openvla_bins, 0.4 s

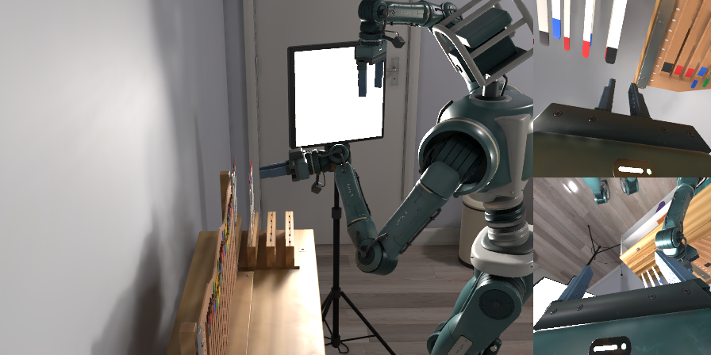R 288 -249 1862, 3 94 35, -49 32 -81, 110. L -7 -14 1835, -98 19 8, -1 35 -94, 25. Base. Camera 849, -3 -94 -35

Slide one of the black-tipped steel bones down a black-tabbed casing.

128 128 128 128 128 128 255 115 146 157 128 128 128 57 128 128 128
